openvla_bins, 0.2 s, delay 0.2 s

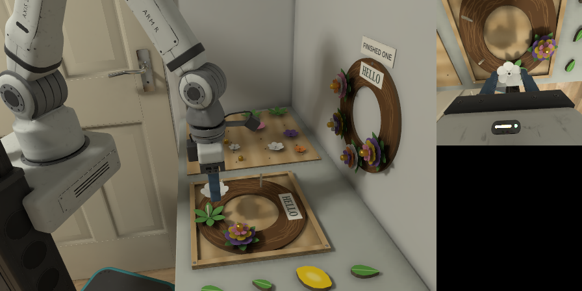R -8 87 693, 9 87 49, 9 49 -87, 52. Base. Camera 499, -8 -87 -50

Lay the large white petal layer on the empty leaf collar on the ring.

125 133 128 128 128 128 117 128 128 128
